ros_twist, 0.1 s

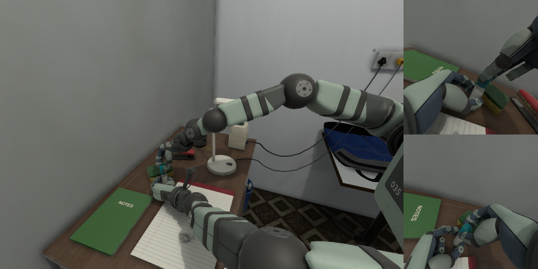R 721 -40 90, 18 33 -93, 87 -49 -1, 14, tips 13 24 104, 20 50 105, 5 51 105, -8 37 47. L 719 -35 39, 47 -82 -32, -87 -50 2, 16, tips 13 -22 104, 20 -51 105, 5 -51 105, -9 -36 47. Camera 409 381 497, 32 -82 -48, -93 -37 0

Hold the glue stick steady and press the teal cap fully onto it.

right_twist: {linear: {x: 0.001, y: 0.001, z: -0.041}, angular: {x: 0.00, y: 0.00, z: 0.00}}
right_gripper: {position: 0.000}
right_thumb: {thumb_x: 0.000, thumb_y: 0.000, thumb_z: 0.000}
right_index: {index_x: 0.000, index_y: 0.000, index_z: 0.000}
right_middle: {middle_x: 0.000, middle_y: 0.000, middle_z: 0.000}
right_ring: {ring_x: 0.000, ring_y: 0.000, ring_z: 0.000}
left_twist: {linear: {x: 0.000, y: 0.000, z: 0.000}, angular: {x: 0.00, y: 0.00, z: 0.00}}
left_gripper: {position: 0.001}
left_thumb: {thumb_x: 0.000, thumb_y: 0.000, thumb_z: 0.000}
left_index: {index_x: 0.000, index_y: 0.000, index_z: 0.000}
left_middle: {middle_x: 0.000, middle_y: 0.000, middle_z: 0.000}
left_ring: {ring_x: 0.000, ring_y: 0.000, ring_z: 0.000}
